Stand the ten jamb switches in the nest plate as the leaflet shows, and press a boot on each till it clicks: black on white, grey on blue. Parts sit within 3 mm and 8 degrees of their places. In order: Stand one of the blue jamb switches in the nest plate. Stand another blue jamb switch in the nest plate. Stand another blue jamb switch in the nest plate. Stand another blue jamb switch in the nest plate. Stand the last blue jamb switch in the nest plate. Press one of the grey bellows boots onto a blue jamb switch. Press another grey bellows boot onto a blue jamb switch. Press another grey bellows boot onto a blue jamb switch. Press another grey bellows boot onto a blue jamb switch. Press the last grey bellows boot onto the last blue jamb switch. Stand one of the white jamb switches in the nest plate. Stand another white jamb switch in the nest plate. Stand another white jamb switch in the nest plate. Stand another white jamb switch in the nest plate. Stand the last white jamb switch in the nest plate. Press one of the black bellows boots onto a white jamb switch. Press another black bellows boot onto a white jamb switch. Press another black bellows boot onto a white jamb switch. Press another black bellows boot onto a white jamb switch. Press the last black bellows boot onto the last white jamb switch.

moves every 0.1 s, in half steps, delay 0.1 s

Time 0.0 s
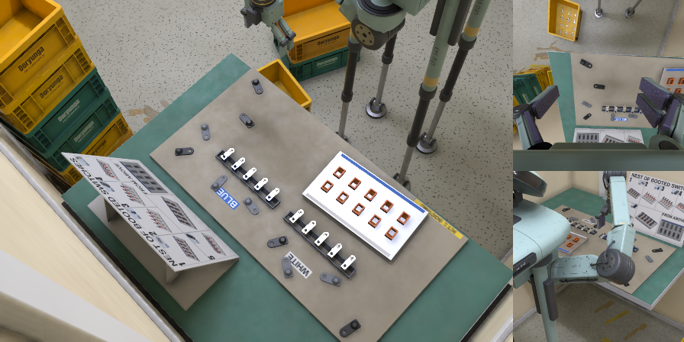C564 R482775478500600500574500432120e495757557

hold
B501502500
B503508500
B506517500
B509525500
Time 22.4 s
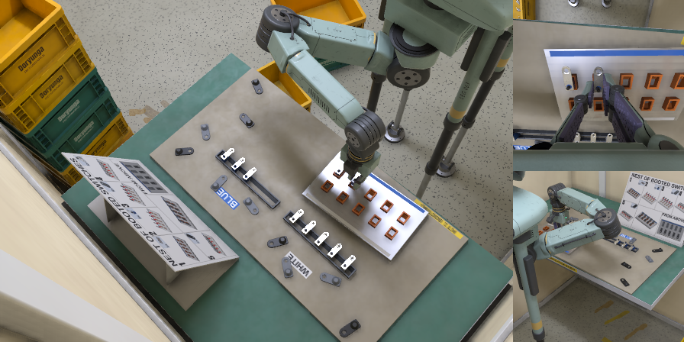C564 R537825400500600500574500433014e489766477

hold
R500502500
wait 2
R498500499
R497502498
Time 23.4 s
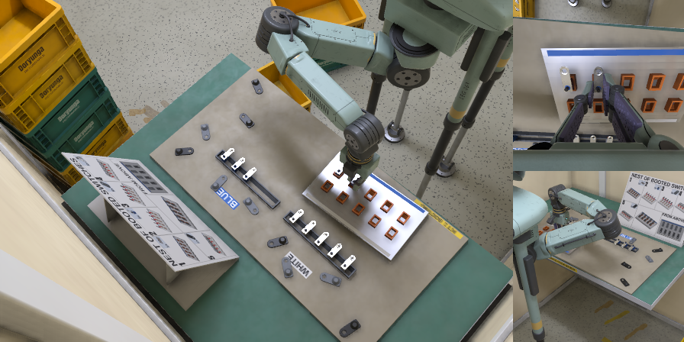C564 R537826400500600500575500433014e488766477

R500506500
R500504500
hold
hold
R500504500502500501514
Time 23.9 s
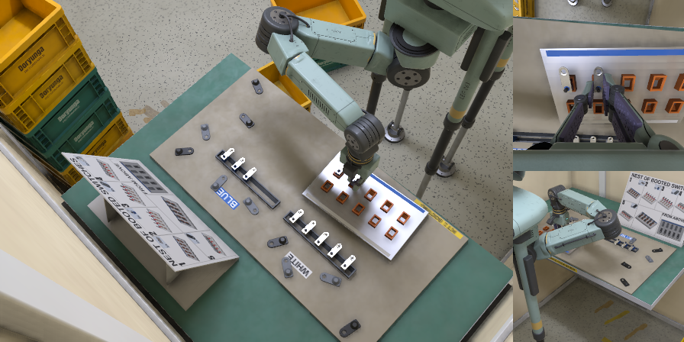C564 R537827400500600500574500433014e488767477

hold
hold
R500500500
hold
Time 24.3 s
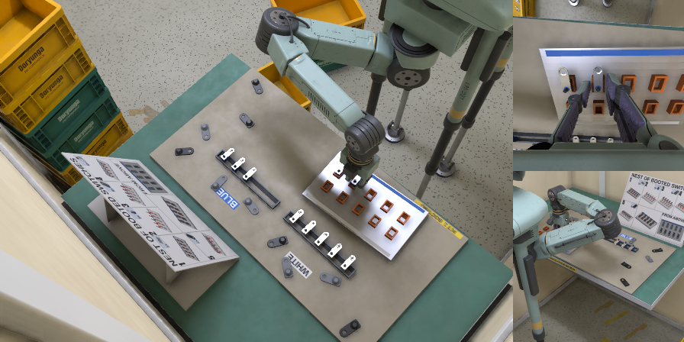C564 R537828400500600501574501433028e488766476

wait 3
R500490500
R500478500
R498462499
R492456502
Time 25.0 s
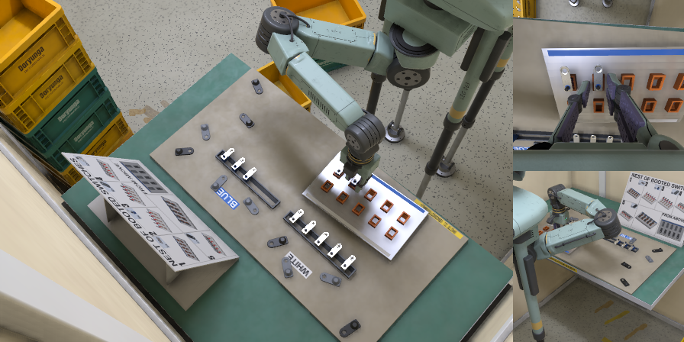C564 R537825400500600500574501433028e489766476

R465464505
R437478504497502501500
R421492507
R414498512499502502500
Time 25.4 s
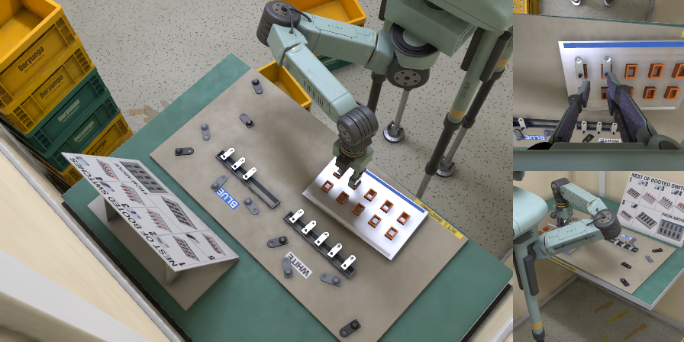C564 R530818401500600500574500433028e489765481

R416500513499502502500
R414500512498502503500
R412502511498502503500e506510536
R411502513498502503500
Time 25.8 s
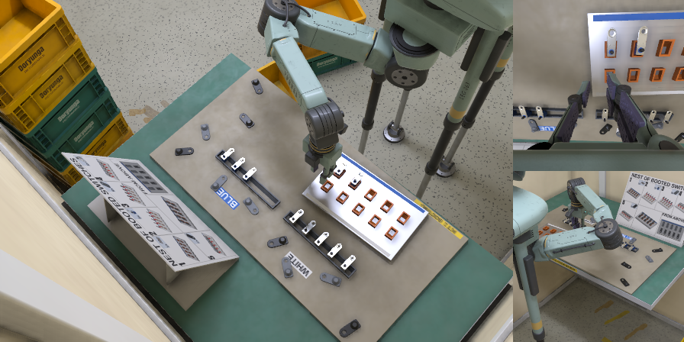C564 R511817403499600498573500432028e490770491

R410500511498504503500
R410500511
R412502511499502502500
R413502509498502503500
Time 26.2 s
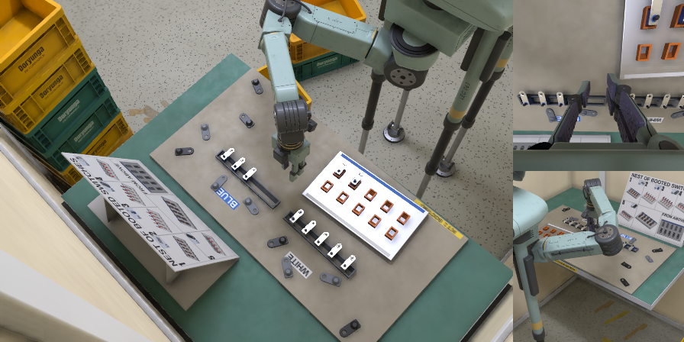C564 R492818406498600497572499430028e491773497

R413502509500502504500
R415506510500502504500
R421520507498502503500
R437534504
